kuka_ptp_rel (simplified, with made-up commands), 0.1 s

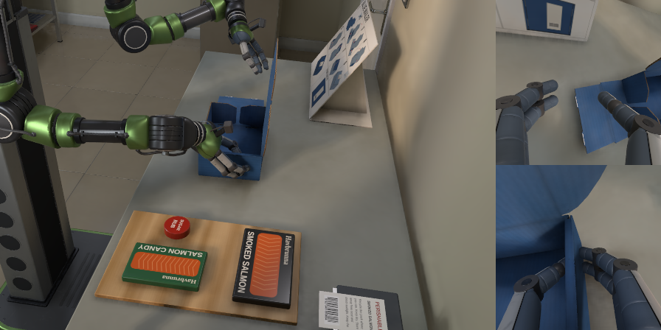R joints -4 -11 105 58 -56 59, 553 -97 41, 74 14 -66, 4 -99 -15, 3, tips 0 -12 145, 12 8 146, -12 10 146. L joints 36 9 97 71 -112 58, 542 330 112, 55 -36 -75, -22 -93 28, 54, tips 0 36 146, 12 -36 146, -12 -35 146. Torso joints 687. Base. Camera 642 -1070 757, -6 81 -59, 99 13 7

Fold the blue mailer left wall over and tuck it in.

R: PTP_REL {A1 0.70, A2 -0.50, A3 -0.21, A4 2.63, A5 0.43, A6 -0.65}
R: GRIP(0.0)
R: SET_index({index_x 0.0, index_y 0.1, index_z 1.0})
L: PTP_REL {A1 0.25, A2 0.19, A3 -1.29, A4 -0.11, A5 -0.04, A6 -1.04}
